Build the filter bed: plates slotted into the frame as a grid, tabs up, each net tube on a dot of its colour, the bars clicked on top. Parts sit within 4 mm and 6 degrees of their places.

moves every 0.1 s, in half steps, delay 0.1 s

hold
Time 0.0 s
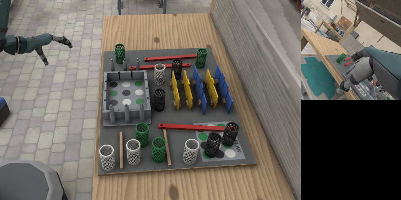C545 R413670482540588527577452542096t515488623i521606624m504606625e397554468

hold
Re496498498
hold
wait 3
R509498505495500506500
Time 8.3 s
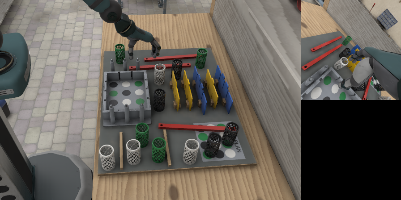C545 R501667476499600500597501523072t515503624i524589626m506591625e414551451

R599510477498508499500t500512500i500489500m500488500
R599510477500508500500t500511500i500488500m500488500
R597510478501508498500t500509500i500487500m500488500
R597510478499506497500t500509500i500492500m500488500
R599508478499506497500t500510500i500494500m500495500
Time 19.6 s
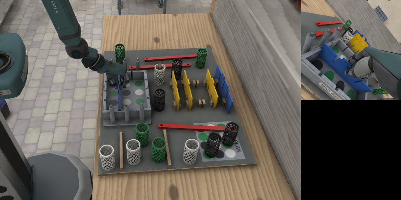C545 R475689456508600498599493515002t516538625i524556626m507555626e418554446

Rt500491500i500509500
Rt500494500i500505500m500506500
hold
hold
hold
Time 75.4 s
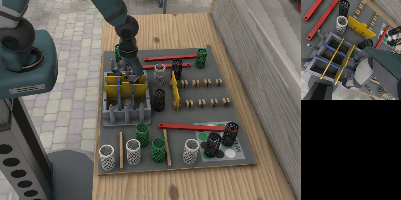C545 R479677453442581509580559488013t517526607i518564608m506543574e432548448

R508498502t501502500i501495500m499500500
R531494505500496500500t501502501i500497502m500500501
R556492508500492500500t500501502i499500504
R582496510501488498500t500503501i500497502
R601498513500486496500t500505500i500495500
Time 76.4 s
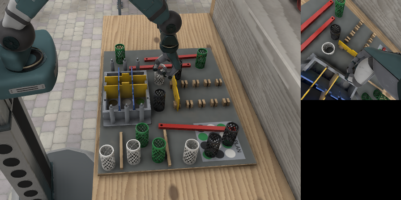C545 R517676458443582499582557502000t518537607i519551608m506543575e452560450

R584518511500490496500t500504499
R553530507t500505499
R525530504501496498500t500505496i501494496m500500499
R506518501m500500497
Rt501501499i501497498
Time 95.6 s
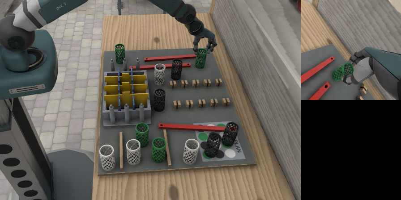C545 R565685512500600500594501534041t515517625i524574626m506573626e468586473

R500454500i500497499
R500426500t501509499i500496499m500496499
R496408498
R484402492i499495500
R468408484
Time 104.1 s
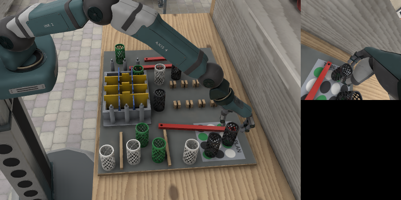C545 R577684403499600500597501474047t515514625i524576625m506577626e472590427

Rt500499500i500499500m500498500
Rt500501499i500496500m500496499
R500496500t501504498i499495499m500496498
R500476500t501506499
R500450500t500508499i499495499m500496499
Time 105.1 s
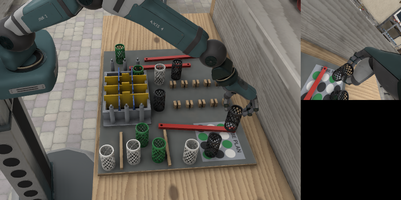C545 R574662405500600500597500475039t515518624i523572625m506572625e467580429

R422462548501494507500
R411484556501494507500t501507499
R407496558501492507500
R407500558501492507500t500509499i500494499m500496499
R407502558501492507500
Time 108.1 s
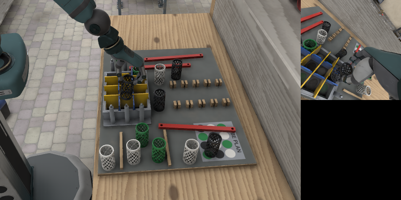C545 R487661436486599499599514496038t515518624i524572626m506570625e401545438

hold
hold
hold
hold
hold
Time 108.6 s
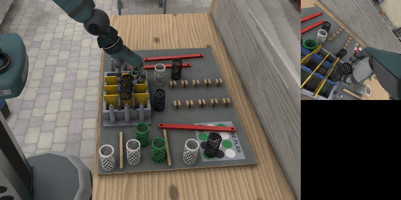C545 R487661436486599499599514496038t515518624i524572626m506570625e401545438

R501500498500502500500
R498500495502508496500
R496502491505512494500
R496506494
R499510497
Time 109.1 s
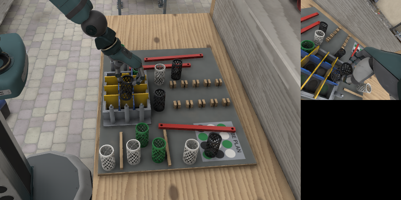C545 R487662435489599502599512491038t515518624i524572626m506570625e400545438

R501512498500500500500
R500512500
R499512502
R498510504
R503508504
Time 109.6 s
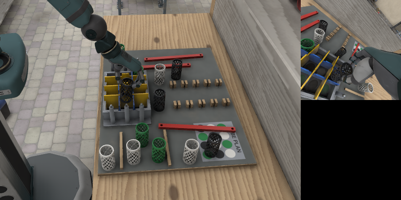C545 R486665435489599502599512491038t515518624i524572626m506570625e402546438

R505506503
R504506502501500498500
R499508502500500496500
R495508502500500496500
hold
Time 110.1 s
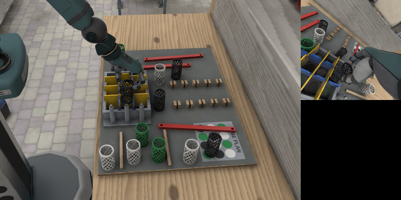C545 R487667435491600502599510491038t515518624i524572626m506570625e404547438

hold
hold
R494506499501502494500
R487514498500504487500
R483524498501504485500
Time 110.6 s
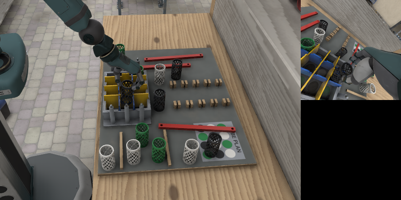C545 R486668435494600502599506490038t515518624i524572626m506570625e403546438

R485536499501504485500
R492546498
R497550496t499506499
R499546497
R501536498
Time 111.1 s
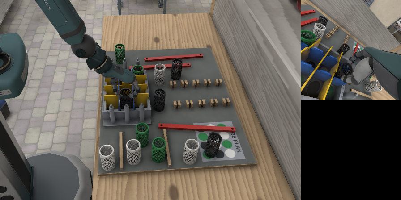C545 R484679435502600503599498488038t514518624i524572626m506570625e410549437

R501520498501502498500
hold
R498500499500500500500
Rt502506500i500495499
Rt501505500i500496500
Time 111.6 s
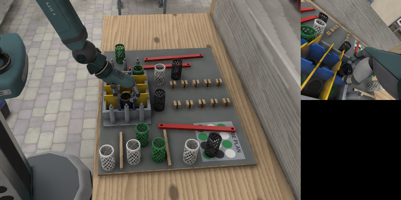C545 R484683435503600503599497487038t514518624i524572626m506570625e414552437

Rt500502500i500499500m500499500
R500498500t499499500i500501500m500501500
R500496500t500497500i499503500m500504500
R500490500t500495500i499505500m500506500
R501472498t501484499i499518499m500519500
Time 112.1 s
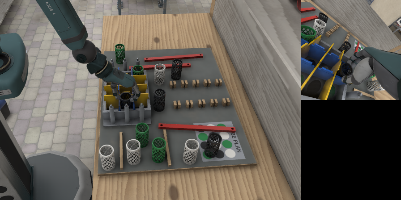C545 R484682435503600503599498487042t514516625i524574626m506572625e414552437

R502454492500502500500t501488500i500515500
R504448466499508502500t501492500m500512500
R510450436499514502500t501499500
R515468413499518502500
R518488399497520501500
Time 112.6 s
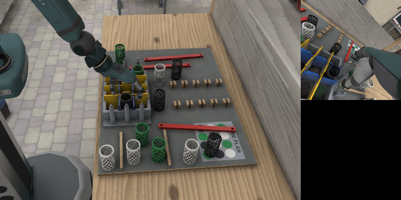C545 R485670425502600502598498480071t515504624i524590626m506589626e405547435

R518500395497520501500
R518502390498520504500
R516500389498520504500
R517502392497518501500
R514516402497516501500
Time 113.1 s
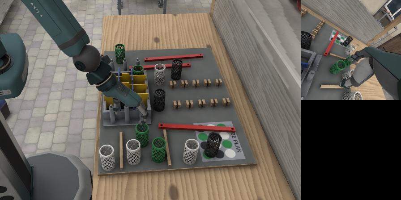C545 R490670398500600501592500462070t515504624i524590626m506589626e408550427

R511530416497512501500
R506540445497508501500
R502538474
R499522493
hold
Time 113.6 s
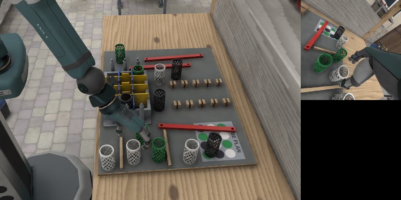C545 R492678383499600500589500455070t515504624i524590626m506589626e416556418

R498502499
hold
R500502500t500506500i500497500m500494500
R502514501t500512500i500491500m500488500
R504526502t500512500i500490500m500488500
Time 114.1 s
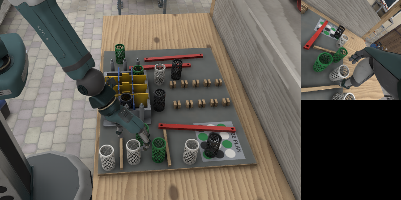C545 R492679383500600500589500455066t515507624i523589626m506586626e416557417

R504530502500500500500t500511500i500490500m500488500
R502526501t500509500i500489500m500494500
R500514500t500502500i500494500m500495500
Rt500497500i500494500m500499500
Rt500501499i500499499m500497499
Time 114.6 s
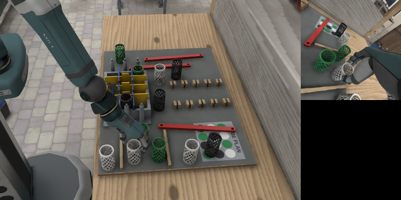C545 R493685383500600500589500455041t515518625i524575626m506573626e420560416

R500498500t501507499i500498499m500497499
R500478500t501509499m500496499
R500454500t500509499i500497500m500496499
R499430502m500495499
R500412504i500496500
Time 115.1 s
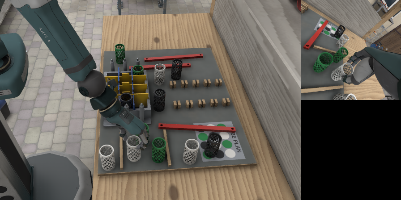C545 R493678383500600500589500455039t515519624i524574626m506572625e417558417

R502404514500498500500
R504408531500494500500
R506430559500488500500
R507452582500482500500
R509476597500480500500
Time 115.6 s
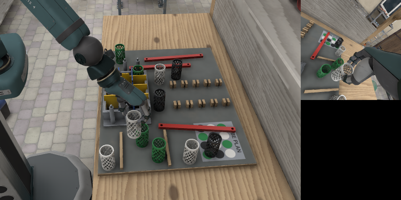C545 R494656392500600500592500461039t515519624i524574626m506572625e404548426

R511492602502478501500
R512500605502478501500
R511502607502478501500
R510502608502476501500
R509504606500476500500
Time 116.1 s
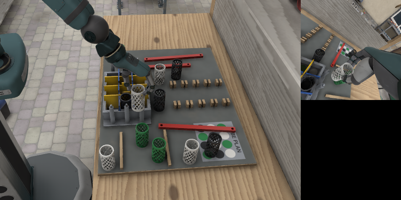C545 R496655419500600500598500480039t515519624i524574626m506572625e401546434

R507522591500480500500
R507542571502486501500
R506546541
R502540519501498498500
R499524506
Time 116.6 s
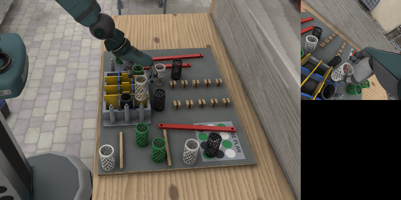C545 R498663436499600500600501494039t515519624i524574626m506572625e406547438

R499508502500500500500
Rt501508499i499496499
hold
hold
R499500497501502498500
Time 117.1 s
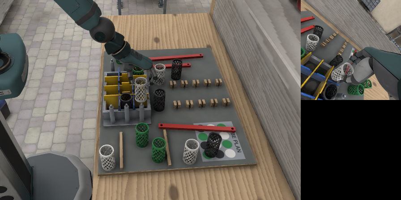C545 R498665436500600500600500494039t515519624i524573625m506572625e408548438

R500500496504504497500
R499504497
R500508500501502498500
R500510500
R500506500500500500500
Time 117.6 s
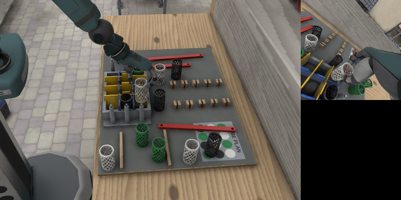C545 R498666436501600501600499492039t516519624i524573625m506572625e408549438

hold
hold
R496516503
R493532505
R494546504
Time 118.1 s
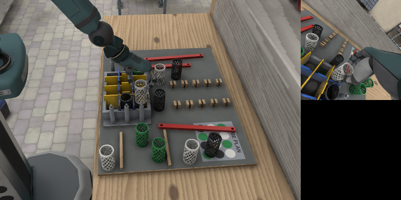C545 R497668436501600501600499492039t516519624i524573625m506572625e410549438

R499550502
R503548499
R504538497
R501522498
hold
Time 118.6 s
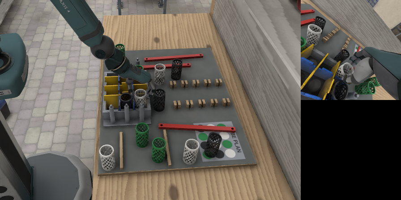C545 R497680436501600501600499492039t516519624i524573625m506572625e418554438

hold
hold
Rt501506499i500498500m500496499
R501496498t500502500i500499500m500499500
R500494500t500499500i500501500m500501500
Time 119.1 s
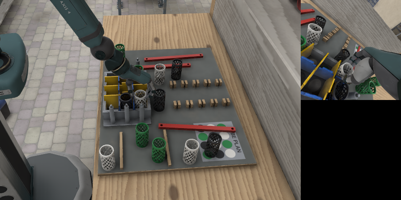C545 R497680436501600501600499492039t516519624i524574626m506572625e419555437

R500490500t500497500i500503500m500503500
R502476496t500495500i500505500m500505500
R505458485500502500500t500484500i500515500m500518500
R513456457500508500500t500488500i500513500m500515500
R523464429499514502500
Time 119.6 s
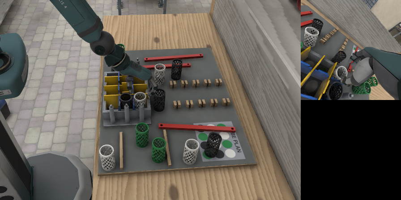C545 R498674434501600501600499490059t516509625i524583626m506583626e415552437

R530480410499518502500
R532494402499518502500
R529500398500518500500
R530500396498518499500
R531500395498516499500
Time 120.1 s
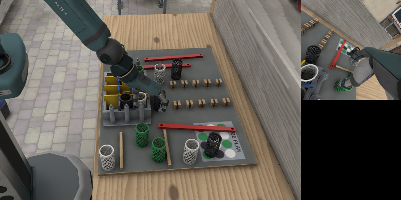C545 R506670410500600501597500474070t516504624i524589626m506589626e417554430

R531502399499516502500
R528516406499514502500
R523530420498512499500
R513538448
R505538478
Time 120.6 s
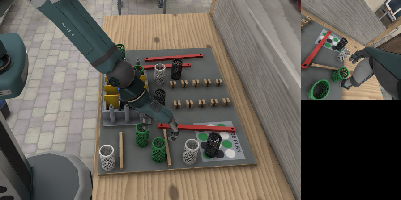C545 R513675387500600500592501462070t516504624i524589626m506589626e424562419

R501522494
R499506497
hold
hold
R502514501t500507500i500495500m500494500
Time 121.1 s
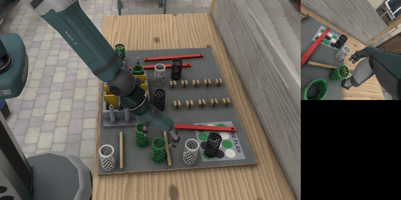C545 R513679385500600500592500462070t516504624i524589626m506589626e427565417

R504528502t500513500i500489500m500488500
R502532501i500489500m500488500
R500526500t499511500i500489500m500488500
Rt499508500i500495500m500494500
R500504500t500502500i500494500m500495500
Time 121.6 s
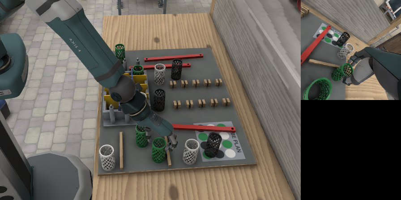C545 R514685385500600500592500462043t515517624i524576626m506575626e430568416

Rt500498500i500499500m500499500
R500496500t501502499i500497499m500497499
R500478500t501507499i500497499m500497499
R500454500m500496499
R500426500t500508499i499496500m500495499
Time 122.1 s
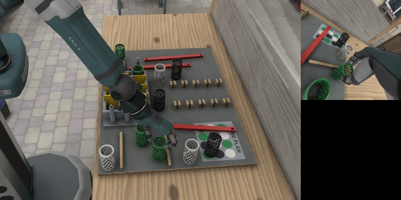C545 R514682385500600500592500462040t515518624i524574625m506573625e429567416

R498408504i499495500
R496404516499496502500
R493410535499492502500
R486430563496486503500
R480454584496480503500
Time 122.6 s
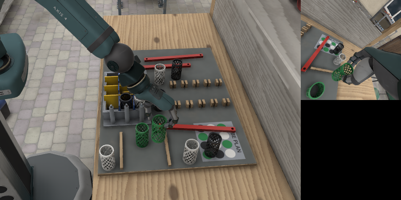C545 R513659390500600499594500466039t515518624i524573626m506572625e418557422

R476480596495476502500
R477494603495474502500
R476500604494472504500
R475500606495472504500
R474500608496472503500
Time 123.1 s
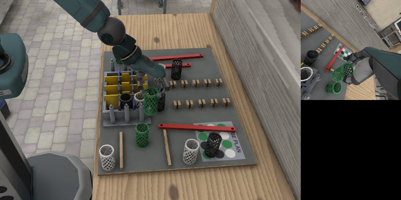C545 R506654416498600493599501489039t515518624i524573626m506572625e409549432

R474500608495470502500
R472502607495470502500
R473502605495470502500
R474510599496470500500
R477520589496474500500
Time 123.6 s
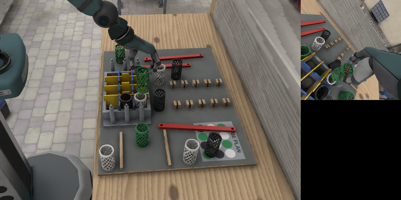C545 R499655442500599487599502517039t515518624i524573626m506572625e403546440

R485530560497484501500
R493534530499492502500
R498522513
hold
hold
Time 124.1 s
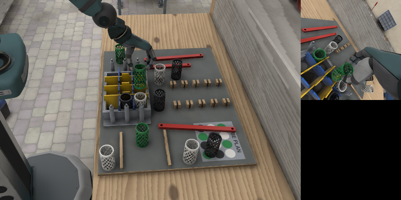C545 R496661453501599486596503528039t515518624i524573626m506572625e405547443

hold
hold
R500500500503502499500
R500502500
R501506498501502498500
R501510498
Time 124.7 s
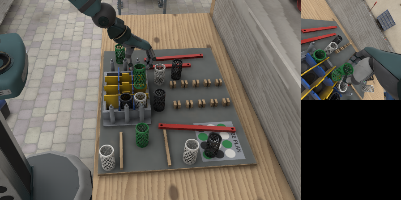C545 R496662453501599486596502526039t515518624i524573626m506572625e405547443

R500510500
R498510499
R498512499
R498512499
R496508503
